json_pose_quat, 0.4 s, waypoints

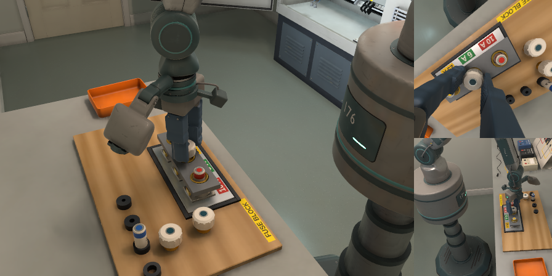R 502 -29 82, -1 1 -100, 60 80 0, 36. Camera 569 567 566, -15 -79 -60, -98 19 0
{"arm": {"position": [0.502, -0.029, 0.082], "rotation": [0.006, -0.316, -0.949, -0.002], "gripper": 0.036}}

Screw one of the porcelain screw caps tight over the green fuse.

{"arm": {"position": [0.512, -0.043, 0.079], "rotation": [0.000, -0.698, -0.716, 0.000], "gripper": 0.026}}
